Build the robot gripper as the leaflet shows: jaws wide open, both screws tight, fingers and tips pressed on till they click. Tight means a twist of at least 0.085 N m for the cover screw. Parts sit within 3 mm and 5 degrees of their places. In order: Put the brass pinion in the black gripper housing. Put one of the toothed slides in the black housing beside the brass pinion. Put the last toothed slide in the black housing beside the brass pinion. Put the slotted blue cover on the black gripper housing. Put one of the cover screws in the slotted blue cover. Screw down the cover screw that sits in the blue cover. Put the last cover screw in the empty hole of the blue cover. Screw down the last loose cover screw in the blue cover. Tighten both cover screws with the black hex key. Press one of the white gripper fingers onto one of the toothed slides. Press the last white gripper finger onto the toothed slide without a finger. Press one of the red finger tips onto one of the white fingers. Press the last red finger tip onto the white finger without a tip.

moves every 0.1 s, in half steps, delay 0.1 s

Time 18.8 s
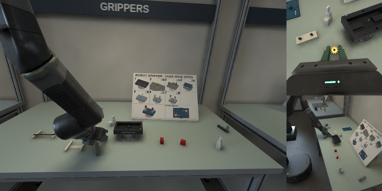C519 R455597378518571568597500475026e439466306

R500468498502500500500
R500434500509500496500
R502404501513498495500
R509390504517498494500
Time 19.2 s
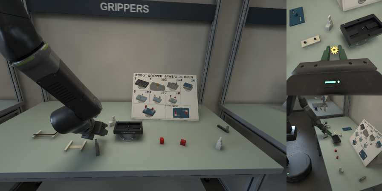C519 R455586378519567571597499475026e437462302

R514388507518498491500
R523390509518496491500
R530390513516496492500
R543398516515496492500
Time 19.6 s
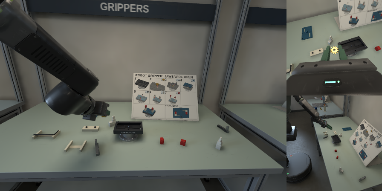C519 R460562380520556580597497477026e429450288

R554410517513496493500
R567444520503496497500
R574486522494496501500
R567536520486498503500
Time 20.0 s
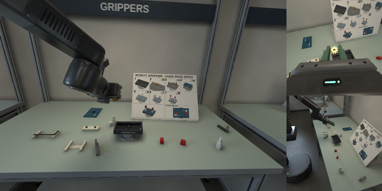C519 R473547385518551584598495481026e427446281

R555578513479500505500
R535602508477500508500
R519608503479502507500
R508600498481502507500
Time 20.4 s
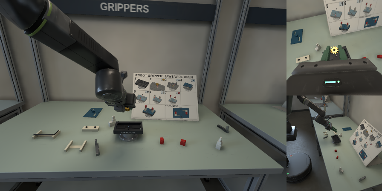C519 R483564388515564576598498483026e434455293

R501582496485500506500
R497550497
R497522497
R497508497
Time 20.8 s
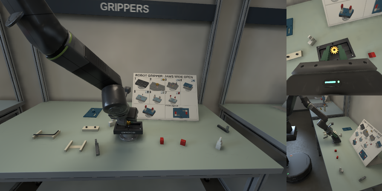C519 R484579388513570570598499482026e439463302

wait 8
R500498498
hold
R500500498500500502500
R500502498
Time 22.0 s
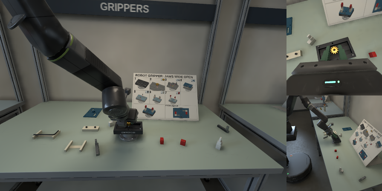C519 R484580388513570570598499482026e439464303

R500504498
R498506499
R498508499
R498510499
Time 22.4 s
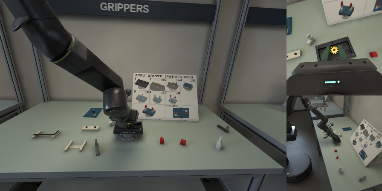C519 R485582388512570570598500482026e440465303

R498510499
R498508499
R498506499
hold
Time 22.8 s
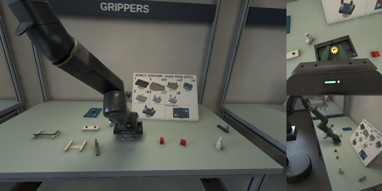C519 R485584388512571570598500482026e441466304

hold
hold
R499496496500500500515
R500496498500500500509
R498498499
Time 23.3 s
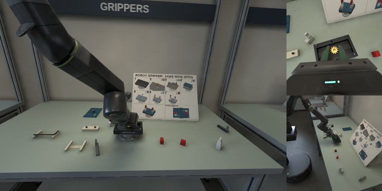C519 R485585388512571570598500482026e441466304

hold
hold
hold
R499490496500500498505
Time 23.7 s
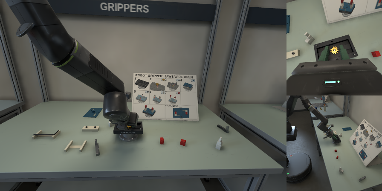C519 R485585388512571570598500482035e441466304

R499474494
R497466495500500500514
R496472493
R497482495
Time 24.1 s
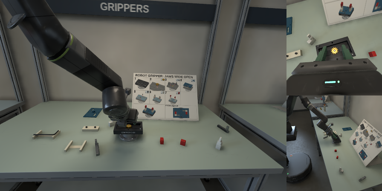C519 R484580387513571570598500482049e440464303

R499490496
hold
hold
hold
hold
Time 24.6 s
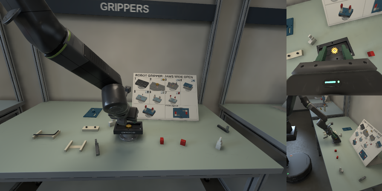C519 R484578387513571569598500482049e439462301

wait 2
R498486499
R498474499
R498472499
R498478499
hold
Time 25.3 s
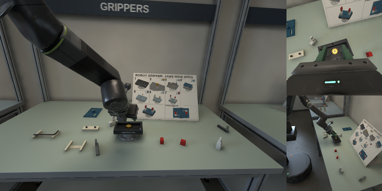C519 R484574387513571570598500482049e437461300

hold
R500498498
hold
B501499500
B506494500
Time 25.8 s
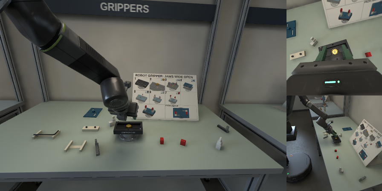C519 R484573387513571569598500482049e437460299

B515484500
B526474500
B534466500
B538462501
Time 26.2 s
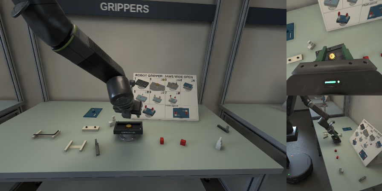C519 R489573391513571570598500482049e443460305

B538461501
B535464500
B528471500
B519481500
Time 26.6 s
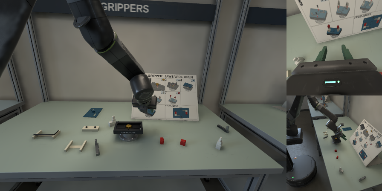C519 R508574409512571569598500483049e460460321

B509492500
hold
hold
hold
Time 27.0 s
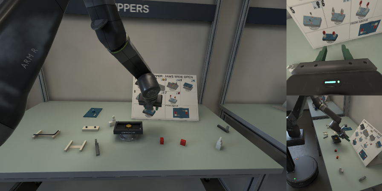C519 R513573414512571570598500483049e465460326

hold
hold
hold
hold
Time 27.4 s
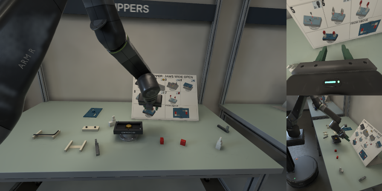C519 R513573414512571570598500483049e465460326

R504488499504504499500
R516478498509510496504
R542472494515518492500
R565470490518526489500
R584474489516530490500
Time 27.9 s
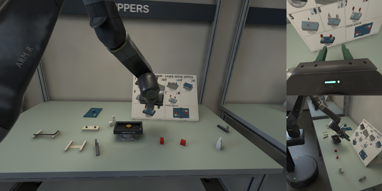C519 R517570414520566573597498475049e466459325

R595482486514532490500
R601490484512534489500
R605492482510536489500
R607494481508536490500
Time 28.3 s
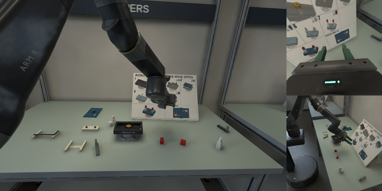C519 R538566412542556572588495452053e473461323

R609498481506536490500e548532502
R611504480504536493500e556538500
R614506477503536495504
R611508480503534497500
